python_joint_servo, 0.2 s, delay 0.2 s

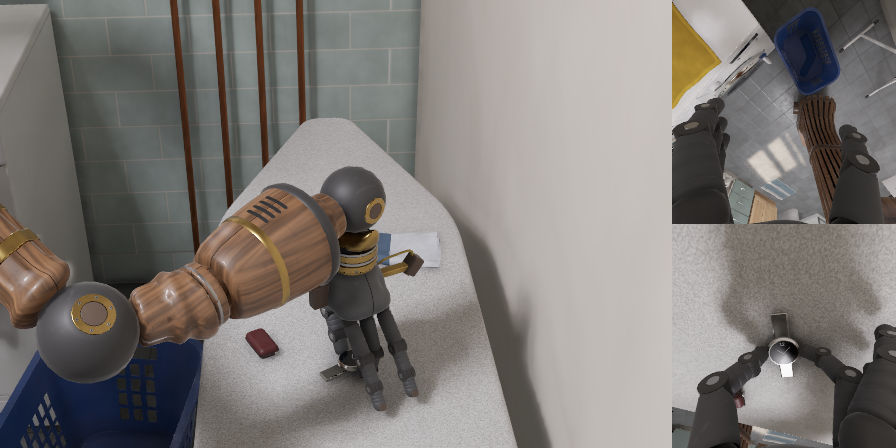R joints 8 58 86 57 -95 103, 468 -585 896, 0 0 -100, -28 -96 0, 33, tips 0 -27 144, 23 98 133, 0 24 145, -23 98 133. L joints -10 141 121 -47 57 -68, 436 369 1169, 0 0 -100, 0 -100 0, 126, tips 0 76 145, 23 -74 147, 0 -74 147, -23 -74 147. Torso joints 788. Camera -301 -1264 1755, 62 57 -54, 67 -74 -1
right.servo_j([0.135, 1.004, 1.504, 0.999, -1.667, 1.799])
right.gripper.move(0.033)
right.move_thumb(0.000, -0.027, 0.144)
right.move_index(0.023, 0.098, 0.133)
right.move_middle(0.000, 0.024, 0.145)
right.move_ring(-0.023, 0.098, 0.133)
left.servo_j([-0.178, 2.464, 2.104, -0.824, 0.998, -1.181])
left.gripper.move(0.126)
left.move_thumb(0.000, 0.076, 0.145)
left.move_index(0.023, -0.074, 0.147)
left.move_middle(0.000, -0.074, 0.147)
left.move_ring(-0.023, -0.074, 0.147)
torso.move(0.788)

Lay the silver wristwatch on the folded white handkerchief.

right.servo_j([0.132, 1.007, 1.503, 1.001, -1.664, 1.801])
right.gripper.move(0.018)
right.move_thumb(0.000, -0.016, 0.142)
right.move_index(0.023, 0.088, 0.140)
right.move_middle(0.000, 0.009, 0.142)
right.move_ring(-0.023, 0.087, 0.140)
left.servo_j([-0.180, 2.467, 2.102, -0.822, 0.997, -1.185])
